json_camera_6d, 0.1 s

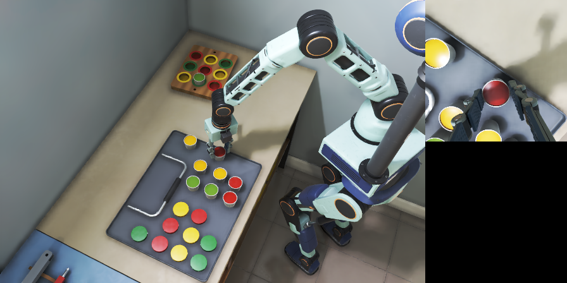R 25 32 1487, -2 53 85, 91 -34 23, 46. Base. Camera 2072, 0 -57 -82
{"arm": {"position": [0.025, 0.032, 1.487], "rotation": [-0.414, -0.776, 0.475, 0.910, -0.342, 0.233], "gripper": 0.046}, "base": [0.000, 0.000, 0.000]}

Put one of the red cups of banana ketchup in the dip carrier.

{"arm": {"position": [0.025, 0.029, 1.483], "rotation": [-0.414, -0.776, 0.476, 0.910, -0.342, 0.233], "gripper": 0.045}, "base": [0.000, 0.000, 0.000]}
